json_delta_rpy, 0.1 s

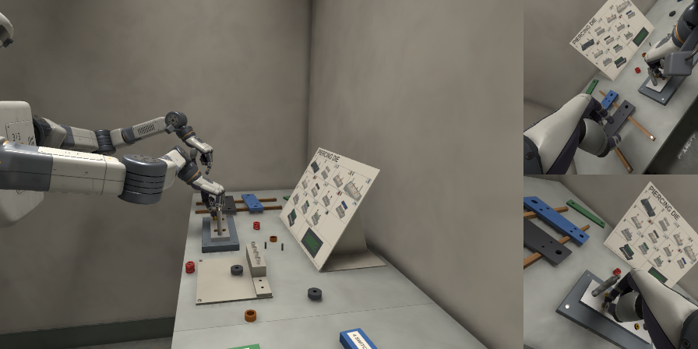R 600 147 842, 5 0 -100, 99 -14 5, 0, tips 15 41 124, 17 52 126, 6 44 69, -10 40 61, -21 40 55. L 592 359 944, 0 0 -100, -88 47 0, 11, tips 15 -28 124, 15 -66 125, 6 -43 74, -10 -40 66, -21 -39 59. Base. Camera 431 -903 1209, 30 93 -22, 95 -31 0

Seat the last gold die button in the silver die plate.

{"right": {"position": {"x": 0.1, "y": -0.5, "z": -3.9}, "thumb": {"thumb_x": 1.0, "thumb_y": 1.0, "thumb_z": 0.1}, "index": {"index_x": 1.0, "index_y": -1.1, "index_z": -0.1}, "middle": {"middle_x": 0.0, "middle_y": 0.0, "middle_z": -1.6}, "ring": {"ring_x": 0.0, "ring_y": 0.4, "ring_z": -1.2}, "little": {"little_x": -0.2, "little_y": 0.5, "little_z": -1.8}}}
